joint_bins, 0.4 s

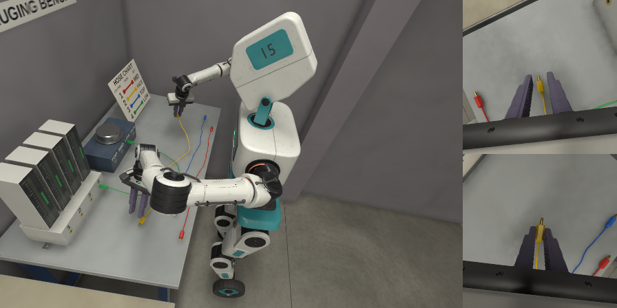R joints 109 70 -115 113 -106 86 -74, 446 -424 107, 16 -30 -94, -89 -46 0, 16. L joints 113 28 -125 104 -88 79 -40, 474 219 94, 11 32 -94, 94 -34 0, 28. Torso joints 380. Base. Camera 239 716 946, -9 -72 -69, -98 -4 18

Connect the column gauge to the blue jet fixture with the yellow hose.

128 128 128 128 128 128 128 0 122 125 121 127 125 121 143 56 128 128 128 128
